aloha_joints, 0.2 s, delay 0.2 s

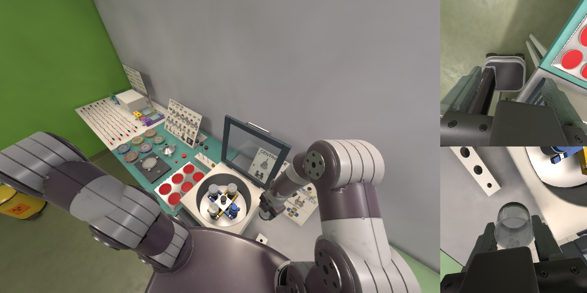R joints -15 11 37 121 -2 11 -117, 309 -121 1033, 0 -1 -100, 72 69 0, 54. L joints 82 10 32 115 0 22 -2, 101 485 1067, 0 1 -100, 98 -18 0, 94. Torso joints 855. Base. Camera 18 23 1731, 66 18 -73, 26 -97 0
[1.431, 0.179, 0.562, 2.012, -0.004, 0.378, -0.035, 1.00, -0.267, 0.186, 0.646, 2.113, -0.034, 0.196, -2.038, 0.57, 0.855, 0.000, 0.000, 0.000]

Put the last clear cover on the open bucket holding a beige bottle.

[1.432, 0.180, 0.562, 2.011, -0.002, 0.378, -0.037, 1.00, -0.502, 0.216, 0.591, 2.042, -0.001, 0.297, -2.421, 0.53, 0.855, 0.000, 0.000, 0.000]
